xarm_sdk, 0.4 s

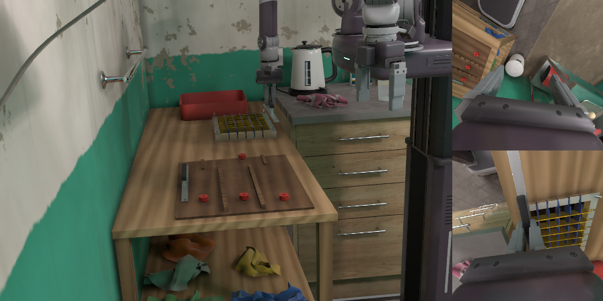R 301 -429 137, 1 1 -100, 100 1 1, 13. L 186 433 318, -1 0 -100, -35 94 0, 94. Base. Camera 560 1507 571, -4 -95 -30, -100 6 -6
right.set_servo_cartesian([301.4, -428.9, 136.9, 179.3, -0.5, 90.7])
right.set_gripper_position(121)
left.set_servo_cartesian([186.4, 432.8, 318.1, -179.9, -0.4, -159.5])
left.set_gripper_position(850)
base.move(0.0, 0.0, 0.0)

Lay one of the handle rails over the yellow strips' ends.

right.set_servo_cartesian([293.8, -515.7, 136.2, 179.9, 0.1, 90.4])
right.set_gripper_position(62)
left.set_servo_cartesian([186.3, 432.9, 317.6, -179.9, -0.4, -159.5])
